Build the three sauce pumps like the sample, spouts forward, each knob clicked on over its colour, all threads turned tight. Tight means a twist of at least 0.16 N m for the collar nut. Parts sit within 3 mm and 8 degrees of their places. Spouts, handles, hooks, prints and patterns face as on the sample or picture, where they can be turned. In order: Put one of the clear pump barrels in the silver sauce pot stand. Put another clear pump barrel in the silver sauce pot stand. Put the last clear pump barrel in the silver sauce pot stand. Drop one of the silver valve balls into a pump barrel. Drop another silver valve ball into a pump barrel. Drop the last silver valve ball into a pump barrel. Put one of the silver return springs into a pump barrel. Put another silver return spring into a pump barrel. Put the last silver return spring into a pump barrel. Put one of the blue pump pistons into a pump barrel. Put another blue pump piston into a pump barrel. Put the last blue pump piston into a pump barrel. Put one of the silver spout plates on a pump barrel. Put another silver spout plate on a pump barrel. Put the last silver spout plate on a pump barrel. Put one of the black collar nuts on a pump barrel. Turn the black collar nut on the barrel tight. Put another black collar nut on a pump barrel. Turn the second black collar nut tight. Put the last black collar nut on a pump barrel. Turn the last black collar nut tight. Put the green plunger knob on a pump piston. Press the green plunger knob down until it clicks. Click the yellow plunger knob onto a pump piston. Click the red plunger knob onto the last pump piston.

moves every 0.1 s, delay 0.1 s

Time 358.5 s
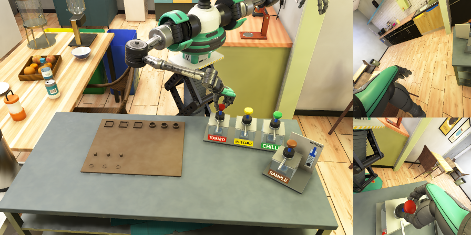C539 R549701515499600499580501560029t516522624i524567625m506566625r490544556l478542551e456642529 L669630623500600500435500576096t515512623i521394624m504394625r487393622l472396602e639639702

R499512500t505545480i497476490m499481491
R499514499i498478492
R498516499
R500501498500500500500
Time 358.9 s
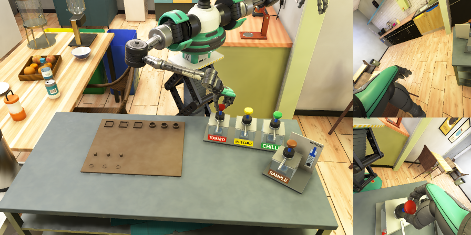C539 R549702515500600499580501560029t515522624i525565625m506565624r490544556l478542551e456642529 L669630624500600499435501576096t515512623i521394624m504394625r487393622l472396602e639639702

R499499499501500500500
Rt504535484i495476491m500482493
hold
hold
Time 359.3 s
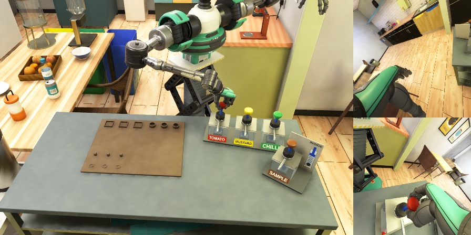C539 R549702515500600500580501560015t515533622i524564624m505562623r490544556l478542551e455642529 L669630623500600500435500576096t515512623i521394624m504394625r487393622l472396602e639639702

Ri499473489m500481491
hold
hold
R499500500t501522492i497487495m497489495
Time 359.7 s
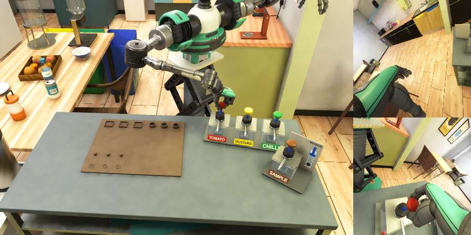C539 R549702515500600499580500560017t516530623i524562625m509561624r490544556l478542551e455642529 L669630623500600500435500576096t515512623i521394624m504394625r487393622l472396602e639639702

R498501501t500503499i498499499m498498499
Rt501500500i498502500m499500500
R499500500t500499500i499502500m499501500
R500498500500500501500i499502500m499502500
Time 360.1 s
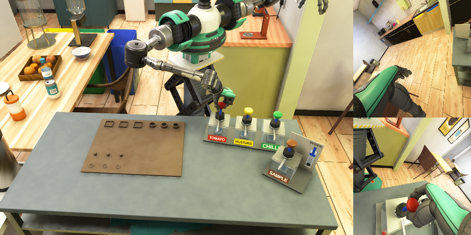C539 R549702515500600499580500560020t517528623i523564625m508562624r490544556l478542551e455643529 L669630623500600500435500576096t515512623i521394624m504394625r487393622l472396602e639639702

R501497500t500499499i499502500m500503500
Rt499493500i499509500m500510501r500499502l500499501
R500496500t499485501i500515500m500517501r500498506l501497503
R500489500t499482501i501518500m499519501r500498504l501498506
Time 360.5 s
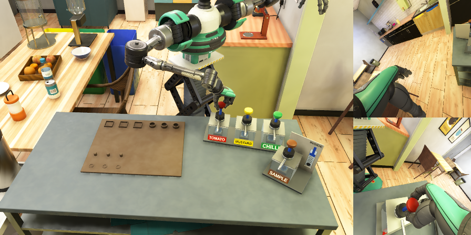C539 R549702515499600499580501560027t516526623i522569625m508567624r490543556l478542551e455642529 L669630623500600500435500576096t515512623i521394624m504394625r487393622l472396602e639639702

R500480501t499486501m499514500r500498506l501499504
R499469503i501506500m499507500r500499505l500500502
R499461506r500499505l500500502
R497462517r500500502
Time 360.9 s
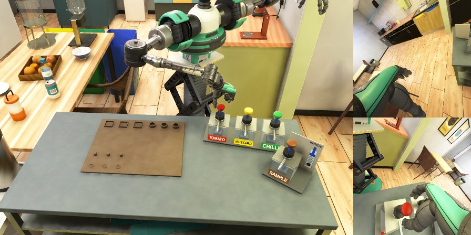C539 R549694516499600499580501560064t515507624i523586625m506586625r490540563l478540556e455641530 L669630623500600500435500576096t515512623i521394624m504394625r487393622l472396602e639639702

R495469529r500500501
R494478539l500500502
R493486542501500500500
R494491536
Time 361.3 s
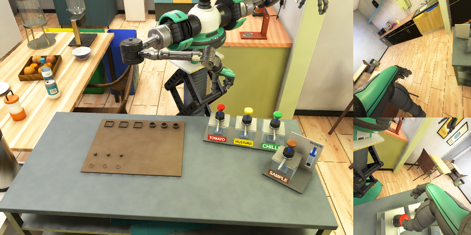C539 R547682526499600499580501560065t515507624i523586625m506586625r490540566l478540558e450641532 L669630623500600500435500576096t515512623i521394624m504394625r487393622l472396602e639639702

R496494526
R498497514l501499501
hold
hold
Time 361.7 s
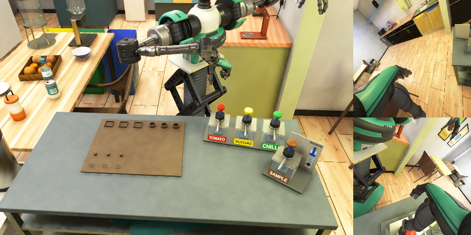C539 R545679537499600499580501560065t515507624i523586625m506586625r490540566l478539559e447642535 L669630623500600500435500576096t515512623i521394624m504394625r487393622l472396602e639639702

hold
hold
hold
hold
